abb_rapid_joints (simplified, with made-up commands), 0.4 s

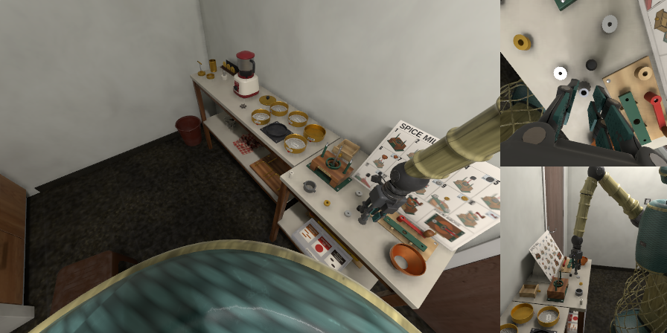R joints 133 6 3 121 -27 -13 7, 610 -230 66, 0 0 -100, 29 -96 0, 28. Torso joints 736. Camera 120 33 730, 58 28 -77, 44 -90 0
MoveAbsJ [132.7,6.0,2.8,121.1,-26.8,-13.1,7.1], v10, fine, tool0;
g_MoveTo 28.0;
Set_torso [736.0];

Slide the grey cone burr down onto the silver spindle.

MoveAbsJ [132.4,6.0,2.7,121.1,-26.9,-12.8,7.1], v10, fine, tool0;
